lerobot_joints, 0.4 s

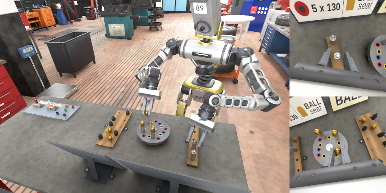R joints 55 24 -44 99 -143 93 35, 568 -118 134, 56 11 -82, 20 -98 0, 21. L joints 60 35 -62 96 -138 76 45, 579 147 74, 57 -8 -82, -14 -99 0, 42. Torso joints 420. Base. Camera 1109 260 680, -67 -48 -56, -55 83 -5
{"right_j1.pos": 55.4, "right_j2.pos": 24.4, "right_j3.pos": -43.7, "right_j4.pos": 99.1, "right_j5.pos": -143.0, "right_j6.pos": 93.1, "right_j7.pos": 34.5, "right_grip.pos": 19, "left_j1.pos": 60.3, "left_j2.pos": 35.0, "left_j3.pos": -62.2, "left_j4.pos": 96.1, "left_j5.pos": -137.8, "left_j6.pos": 76.4, "left_j7.pos": 45.3, "left_grip.pos": 39, "t1.pos": 419.9, "forward.pos": 0.0, "left.pos": 0.0, "turn_left.pos": 0.0}

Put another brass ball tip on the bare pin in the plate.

{"right_j1.pos": 53.9, "right_j2.pos": 24.8, "right_j3.pos": -44.3, "right_j4.pos": 99.0, "right_j5.pos": -143.9, "right_j6.pos": 91.3, "right_j7.pos": 34.7, "right_grip.pos": 0, "left_j1.pos": 57.4, "left_j2.pos": 34.7, "left_j3.pos": -63.4, "left_j4.pos": 94.6, "left_j5.pos": -140.6, "left_j6.pos": 72.7, "left_j7.pos": 45.8, "left_grip.pos": 39, "t1.pos": 420.0, "forward.pos": -0.1, "left.pos": 0.0, "turn_left.pos": 0.0}
